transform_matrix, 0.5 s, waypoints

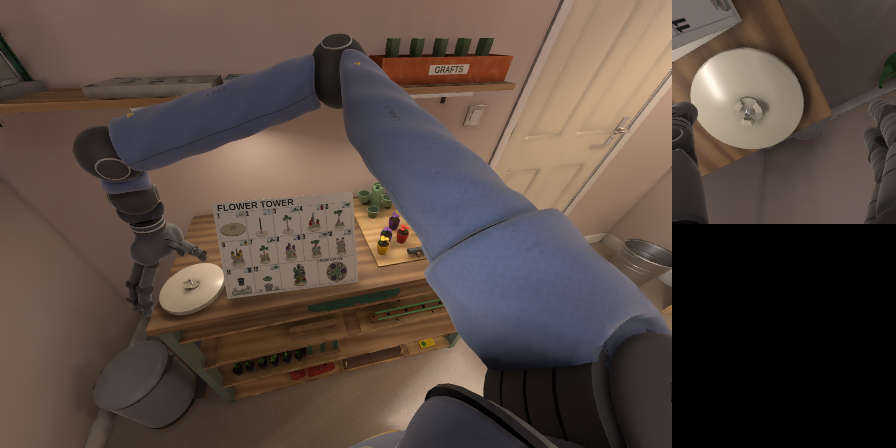R 668 191 138, 4 12 -99, -70 71 6, 152, tips 0 -95 175, 15 91 177, -15 93 176. Base. Head -25 39. Camera 135 -38 647, 70 -33 -63, -42 -91 0
matrix: -0.714 -0.699 0.038 0.668 -0.692 0.712 0.121 0.191 -0.112 0.060 -0.992 0.138; gripper: 0.152; thumb: 0.000 -0.095 0.175; index: 0.015 0.091 0.177; middle: -0.015 0.093 0.176
base: 0.000 0.000 0.000
head: -0.436 0.682

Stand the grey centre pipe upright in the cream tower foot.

matrix: -0.565 -0.824 0.038 0.603 -0.796 0.556 0.240 0.165 -0.219 0.105 -0.970 0.213; gripper: 0.129; thumb: 0.000 -0.079 0.177; index: 0.015 0.069 0.178; middle: -0.015 0.070 0.178
head: -0.434 0.682
